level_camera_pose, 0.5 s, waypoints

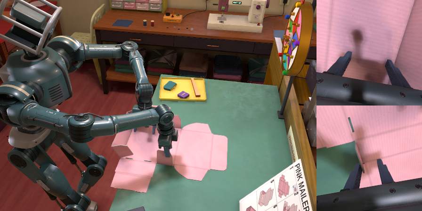R 38 918 911, 10 99 8, 19 -10 98, 37. L -72 972 1099, -4 98 -19, -98 0 20, 81. Base. Camera 1848, 0 60 80, 100 1 0
R509730478510599508519490598037 L482743525496598481402500520081 B500500500

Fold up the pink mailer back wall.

R517735470526596495520500598014 L482748525497598480402501521080
